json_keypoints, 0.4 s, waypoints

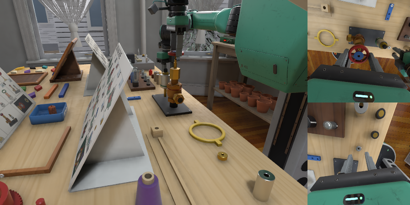R 347 -347 80, 0 0 -100, -93 -38 0, 36. L 381 -127 233, -1 0 -100, 0 -100 0, 59. Base. Camera 607 578 344, -18 -90 -40, -98 20 0
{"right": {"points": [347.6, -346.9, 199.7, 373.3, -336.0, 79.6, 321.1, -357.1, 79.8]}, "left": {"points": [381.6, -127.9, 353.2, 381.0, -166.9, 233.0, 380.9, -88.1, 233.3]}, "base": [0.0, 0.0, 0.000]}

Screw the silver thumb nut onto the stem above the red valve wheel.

{"right": {"points": [347.5, -347.6, 147.1, 373.3, -336.6, 27.1, 321.2, -357.7, 27.1]}, "left": {"points": [382.3, -128.5, 332.1, 381.6, -162.6, 212.0, 381.5, -93.7, 212.2]}, "base": [0.1, 0.1, 0.000]}
